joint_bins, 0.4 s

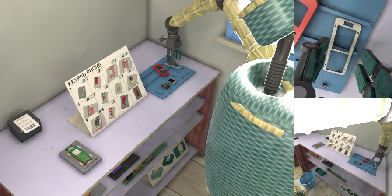R joints 111 43 8 62 -33 -55 -13, 773 -726 54, -12 1 -99, -4 -100 -1, 57. Torso joints 741. Camera -106 826 1264, 43 -62 -65, -82 -58 1

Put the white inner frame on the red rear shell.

126 128 129 126 129 128 127 131 128
